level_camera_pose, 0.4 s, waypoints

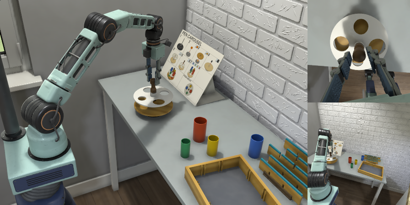R -3 774 1451, 0 100 0, 71 0 -70, 40. Base. Camera 958, 0 53 85, 100 0 0
R499694613500600500571500430040 B500500500

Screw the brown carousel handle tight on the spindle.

R499694613500600500571500430024
